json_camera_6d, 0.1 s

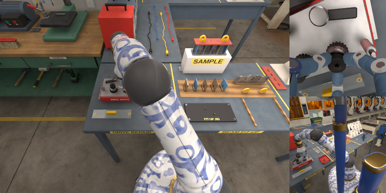R -97 -62 747, -1 58 81, 63 63 -45, 20, tips 0 -19 146, 15 9 145, -16 9 146. Base. Camera 1522, 0 -59 -81
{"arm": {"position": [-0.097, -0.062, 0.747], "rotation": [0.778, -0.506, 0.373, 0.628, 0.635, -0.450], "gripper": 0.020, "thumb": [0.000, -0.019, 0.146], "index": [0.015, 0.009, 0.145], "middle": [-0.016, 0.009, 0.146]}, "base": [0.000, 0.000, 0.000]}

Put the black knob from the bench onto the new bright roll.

{"arm": {"position": [-0.097, -0.063, 0.746], "rotation": [0.921, -0.316, 0.228, 0.390, 0.754, -0.529], "gripper": 0.005, "thumb": [0.000, 0.002, 0.134], "index": [-0.006, -0.007, 0.130], "middle": [0.003, -0.008, 0.132]}, "base": [0.000, 0.000, 0.000]}
